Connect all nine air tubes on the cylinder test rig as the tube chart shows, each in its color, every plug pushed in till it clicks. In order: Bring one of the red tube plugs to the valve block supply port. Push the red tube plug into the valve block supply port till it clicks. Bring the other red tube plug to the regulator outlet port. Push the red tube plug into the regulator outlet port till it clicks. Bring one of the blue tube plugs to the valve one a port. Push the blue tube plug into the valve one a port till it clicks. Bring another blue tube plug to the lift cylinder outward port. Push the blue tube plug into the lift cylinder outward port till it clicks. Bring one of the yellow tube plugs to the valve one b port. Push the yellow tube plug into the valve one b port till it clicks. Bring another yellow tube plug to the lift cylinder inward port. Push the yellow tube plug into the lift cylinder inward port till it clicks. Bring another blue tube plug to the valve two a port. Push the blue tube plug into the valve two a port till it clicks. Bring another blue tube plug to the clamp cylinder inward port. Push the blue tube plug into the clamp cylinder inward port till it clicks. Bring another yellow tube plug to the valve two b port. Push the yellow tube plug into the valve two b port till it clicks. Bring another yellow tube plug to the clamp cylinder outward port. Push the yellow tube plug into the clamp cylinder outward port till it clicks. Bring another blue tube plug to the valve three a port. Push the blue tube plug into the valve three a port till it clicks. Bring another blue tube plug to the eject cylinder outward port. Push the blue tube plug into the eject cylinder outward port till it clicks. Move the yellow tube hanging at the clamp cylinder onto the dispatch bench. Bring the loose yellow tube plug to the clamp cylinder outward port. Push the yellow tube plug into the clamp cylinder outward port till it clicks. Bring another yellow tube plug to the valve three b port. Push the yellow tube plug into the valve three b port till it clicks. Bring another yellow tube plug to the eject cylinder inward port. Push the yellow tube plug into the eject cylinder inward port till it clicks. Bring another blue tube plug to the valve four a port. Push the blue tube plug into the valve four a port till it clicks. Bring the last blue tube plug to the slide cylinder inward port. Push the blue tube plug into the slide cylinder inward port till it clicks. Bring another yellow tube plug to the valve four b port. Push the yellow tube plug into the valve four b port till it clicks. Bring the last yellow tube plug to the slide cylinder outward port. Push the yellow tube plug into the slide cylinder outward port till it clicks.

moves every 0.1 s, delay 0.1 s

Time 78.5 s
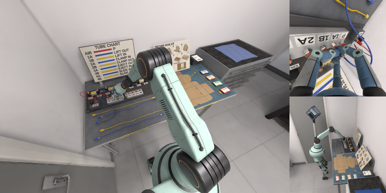C553 R438664376429570496430429493000t500498640i510502644m490502644e510556327 E480553

R499499500
R500499500
R500501500
R500503500
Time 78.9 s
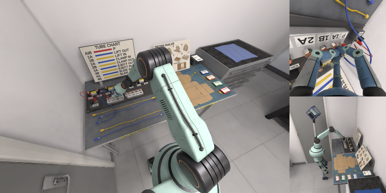C553 R438664376429570496430429493000t500497640i510502644m490502644e510556327 E480553

hold
hold
hold
R500501500t500514490i469485473m531486473
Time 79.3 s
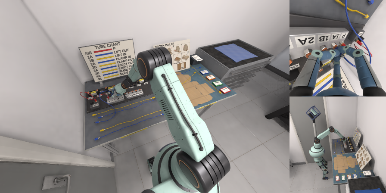C553 R438664376428570497431428493000t500498640i510502644m490502644e510556327 E480553

R500499500500500498500t500501499i484494489m516494489
R498499500500500493500t500486505i503505500m497505500
R497498500500500487500t500482506i509509502m491509502
R497497499501500484500i510510503m490510503
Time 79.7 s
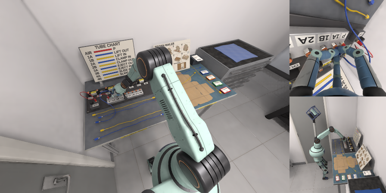C553 R438663376431573496428431493003t500494641i510502644m490502644e510556326 E480553

R496496499501500483500i508508503m491508503
R496496500501500483500i503502501m497502501
R495497500501500483500
R495497499501500483500i499499500m501499500
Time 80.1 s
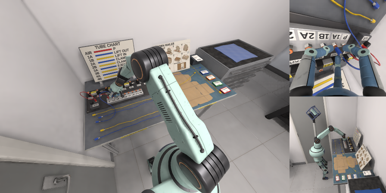C553 R437663376451587497413451492029t500479646i519512647m480512647e505554322 E480553

R496498500501501483500
R496499500501501484500
R497500499501500486500
R499499500501500490500m501500500
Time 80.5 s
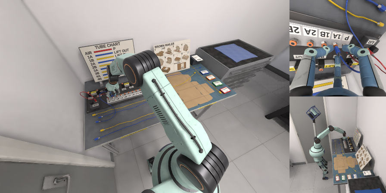C553 R436662376473596497404473493028t500479646i519511647m481511647e499557320 E480553

R500499500501500495500
R500500500
R500500500500500499500
hold
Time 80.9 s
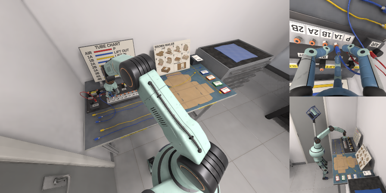C553 R436662376482598498402482492027t500479646i519511647m481511647e496559319 E480553

hold
R499500500t500504500i495497500m504497500
hold
R499500500t500504501i495497500m504497500
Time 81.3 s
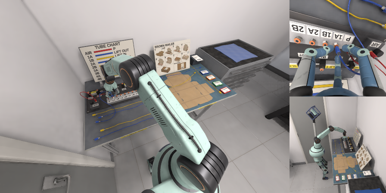C553 R436662376483599498402483492025t500480646i518511647m482511647e496559319 E480553

Rt500504501i495497500m505497500
Rt500505500i495497500m505498500
Rt500506500i495497500m505497500
Rt500506500m505497500
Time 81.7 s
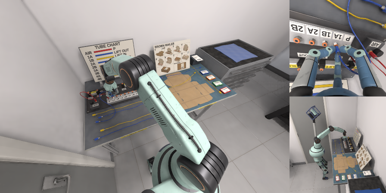C553 R435662376483599498402483492012t500486647i512507647m488507647e496559319 E480553

Rt500501499i497498498m502499499
Rt500513492i482489487m517490488
R501502500t500525483i468481473m531482473
R501504501t500532476i462478461m538479462
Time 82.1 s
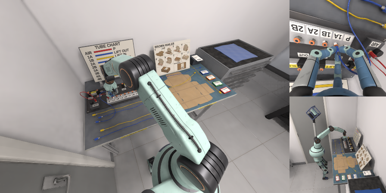C553 R435662376483599498402483492008t500488647i510506647m490506647e496559319 E480553

R500507500i462479462m537479463
R500510500t500530478
R500513500t500529479i463478463
R500514500
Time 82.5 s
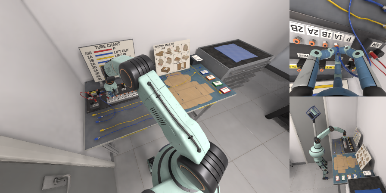C553 R435663377483598499402483492005t500491645i508506646m491506646e495560320 E480553

R499513500
hold
R499512500
R499508500
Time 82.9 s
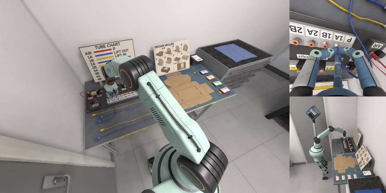C553 R435664377482598499402482492005t500491645i509506646m491506646e495561320 E480553

R499503500
R499501500
R499499500
hold
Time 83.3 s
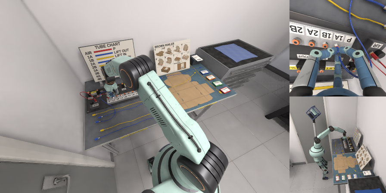C553 R436663376483599498402483492005t500490645i509506646m491506646e496560319 E480553

R499499500
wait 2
Rt500516491i478487485m521488485
R500500500t500501500i499500500m501500500
Rt500498500i501501500m498501500
Rt500497499i503502499m497502499
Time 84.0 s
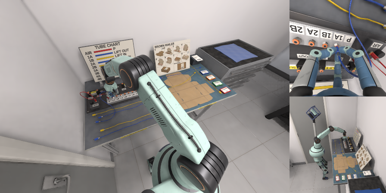C553 R436663376483599498402483492008t500488646i510506647m489506647e495560319 E480553

R500500500t500492499i508504499m493504499
R500497500t500490500i509505500m492505500
R500493500t500494501i506503501m494503501
R500489500m498501501
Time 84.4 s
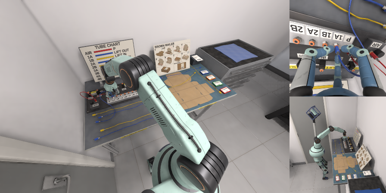C553 R436662376483599498402483492025t500479646i518510646m482510646e496560319 E480553

R500480500
R500470500500501500500
R500459499500507498500
R500451497500513495500
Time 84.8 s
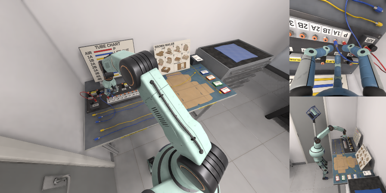C553 R436652376483599499402483494027t500479646i519511647m482510647e497555317 E480553

R499450495499521493500
R500455493498527491500
R502462489498529490500
R503467484497529490500
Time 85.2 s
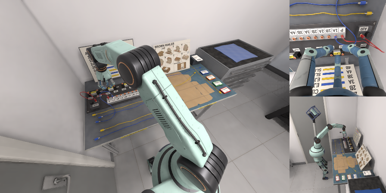C553 R436631374494600501404494527027t500479646i519511647m482510647e498549312 E480553

R505476479496527491500
R506485477496523493500
R507492479497515495500
R506496483498509497500
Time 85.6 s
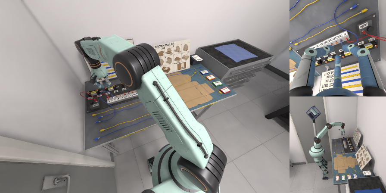C553 R439622365505600496420506560027t500479646i519511647m482510647e497546308 E480553

R504499490
R501500496499501500500
hold
R500500500
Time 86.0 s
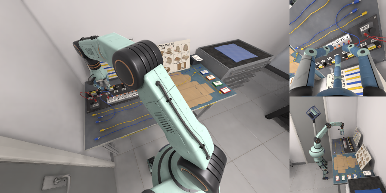C553 R440621361506600495424508565027t500479646i519511647m482510647e498543306 E480553

hold
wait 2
B501502500
B504508500
B508516500
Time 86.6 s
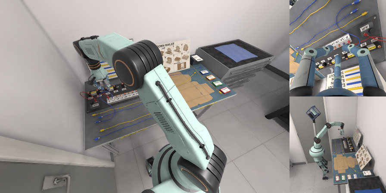C553 R440621361506600494424508564027t500479646i519511647m482510647e497543306 E480553

B511523501
R497502500 B514528501
B515531501
B515530501
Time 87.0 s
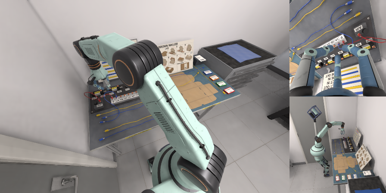C553 R440621361506600494424508564027t500479646i519511647m482510647e497543306 E480553

B513527501
B510521500
B506513500
B503506500
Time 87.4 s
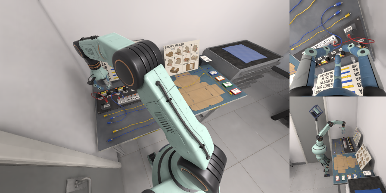C553 R440621361506600494424509564027t500479646i519511647m482510647e498543306 E480553

hold
hold
hold
hold
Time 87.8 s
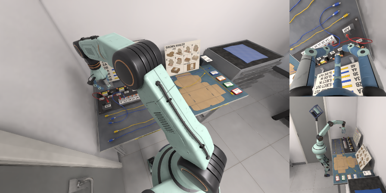C553 R440621361506600494424508564027t500479646i519511647m482510647e497543306 E480553

hold
R500503500499506498500
R500505498497514497500
R500506495495521496500
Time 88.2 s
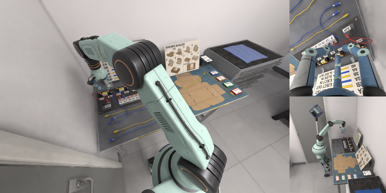C553 R440622361507600494426510567027t500479646i519511647m482510647e497543306 E480553

R502504491494525495500
R504504487492528495500
R506503483491529496500
R507504480491529497500
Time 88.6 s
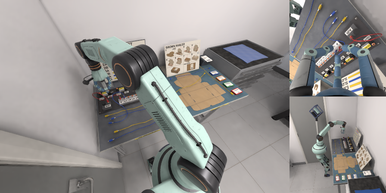C553 R441624356509598482456521587027t500479646i519511647m482510647e496547309 E480553

R508505478490530497500
R509507477490530498500
R509508477490530500500
R509510477490530502500
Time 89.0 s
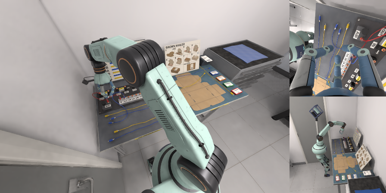C553 R444626347501594466498534594027t500479646i519511647m482510647e500543308 E480553

R510512477490530502500
R510514477490530503500
R509516477491530504500
R509518478492529505500
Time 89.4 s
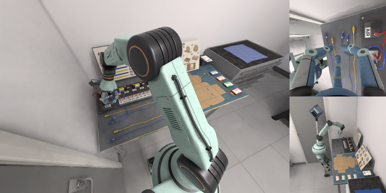C553 R447631336479588456538548579027t500479646i519511647m482510647e509535306 E480553

R509521478492530506500
R508524478493529507500
R508528479494529508500
R506532480495530509500
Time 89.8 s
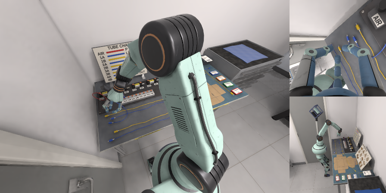C553 R449640326453580462562561550027t500479646i519511647m482510647e515529302 E480553

R504536482496530509500
R503537486497526508500
R501537490498522506500
R499531495500516504500
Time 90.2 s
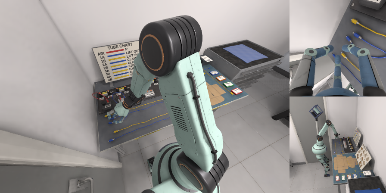C553 R450655319431570482568571517027t500479646i519511647m482510647e514531305 E480553

R498523498501509503500
R498513499
R499505500
hold
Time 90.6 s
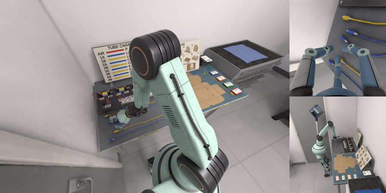C553 R450665318426567493567574506027t500479646i519511647m482510647e508538310 E480553

hold
hold
R496509507
R492518513
R490521512499499500500
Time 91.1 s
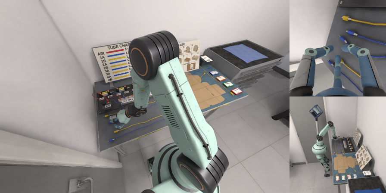C553 R449667319426567493567574507027t500479646i519511647m482510647e507540311 E480553

R491518507
R495513503
R498508501
R498504500
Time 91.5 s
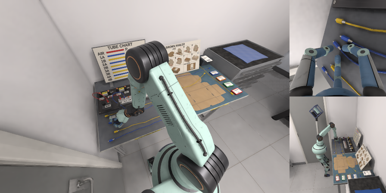C553 R446674322426567492567574506027t500479646i519511647m482510647e503548316 E480553

R496501499
R494500499
R492500499
R492500499
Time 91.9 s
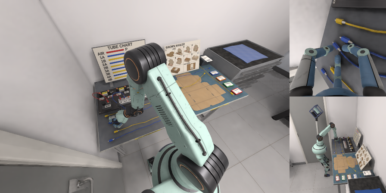C553 R444675322426567492567574507027t500479646i519511647m482510647e502549316 E480553

R492500499
R493500499
R494500499
R496500499
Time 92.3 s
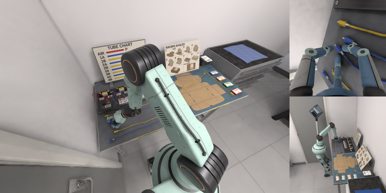C553 R441675322426567492567574506027t500479646i519511647m482510647e500549315 E480553

R497500500
R499502500
R500504500
hold
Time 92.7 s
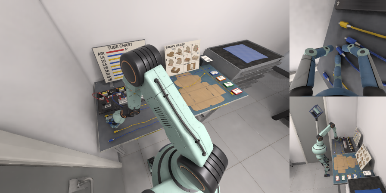C553 R440676322426567492567574507027t500479646i519510647m482510647e499549314 E480553

Rm500502500
Ri500503500
Ri500503501m500503501
Ri500504501
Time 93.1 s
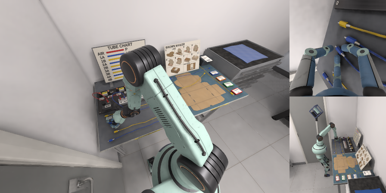C553 R440676322426567492566574507026t500479646i518509646m482509646e499550315 E480553

Rt500506501i494500501m506499501
R500503500t500503499i495499498m505499498
Rt500515494i481491490m519491490
Rt500526485i468484477m532483477
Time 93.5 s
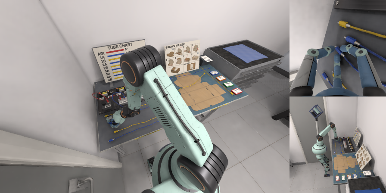C553 R440676322426567492567574507017t500483646i514507645m486507645e499550315 E480553

Rt500529480i465481469m534481469
Rt500520486i467485472m532485472
Ri467485471m532485471
Rt500517487
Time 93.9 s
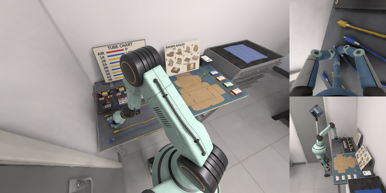C553 R440677322426567492567574507000t500496640i510502643m490502643e499550315 E480553

Rt500517487
R500498500
R500494500
R500489500
R500484500
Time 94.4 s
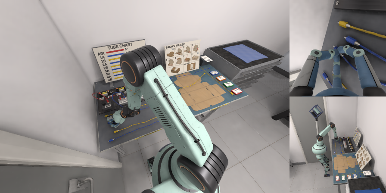C553 R440676322426567492567574507000t500496640i510502643m490502643e500549314 E480553

R500483499
R499486500
R499492500
hold
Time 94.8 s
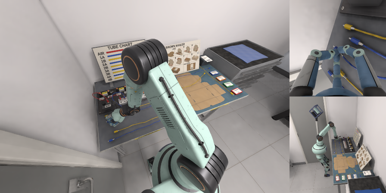C553 R440669322426567492567574506000t500496640i510502643m490502643e502544311 E480553

hold
R501498501
R500487502500499499500
R499474503501497496500
